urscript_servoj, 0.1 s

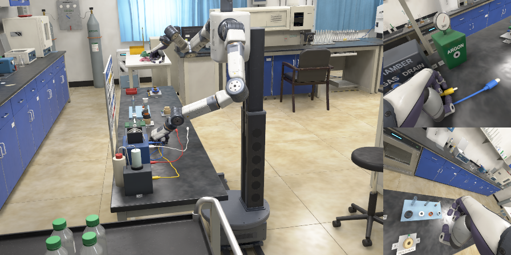R joints 31 54 -29 138 32 -115 78, 436 -288 334, 0 0 -100, 84 -55 0, 12, tips 17 28 107, 18 66 108, 6 44 74, -10 40 66, -21 39 60. L joints 5 42 -29 81 65 -31 -2, 486 284 -5, -5 -35 -94, -99 14 0, 8, tips 18 -30 106, 18 -64 107, 6 -43 74, -9 -40 66, -21 -39 59. Torso joints 907. Base. Camera 587 2205 725, -13 -94 -32, -99 15 -3
servoj([0.5493, 0.9340, -0.5146, 2.4160, 0.5645, -2.0072, 1.3564]) # right
rq_move(222) # right
set_thumb([0.017, 0.028, 0.107]) # right
set_index([0.018, 0.066, 0.108]) # right
set_middle([0.006, 0.044, 0.074]) # right
set_ring([-0.010, 0.040, 0.066]) # right
set_little([-0.021, 0.039, 0.060]) # right
servoj([0.0820, 0.7341, -0.4995, 1.4180, 1.1384, -0.5404, -0.0284]) # left
rq_move(234) # left
set_thumb([0.018, -0.030, 0.106]) # left
set_index([0.018, -0.064, 0.107]) # left
set_middle([0.006, -0.043, 0.074]) # left
set_ring([-0.009, -0.040, 0.066]) # left
set_little([-0.021, -0.039, 0.059]) # left
set_torso([0.907])
set_base([0.000, 0.000, 0.0000])

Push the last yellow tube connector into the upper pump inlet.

servoj([0.5514, 0.9319, -0.5166, 2.4133, 0.5636, -2.0078, 1.3552]) # right
set_middle([0.007, 0.044, 0.074]) # right
set_ring([-0.010, 0.040, 0.065]) # right
set_little([-0.021, 0.039, 0.059]) # right
servoj([0.0839, 0.7310, -0.5015, 1.4114, 1.1400, -0.5392, -0.0326]) # left
rq_move(232) # left
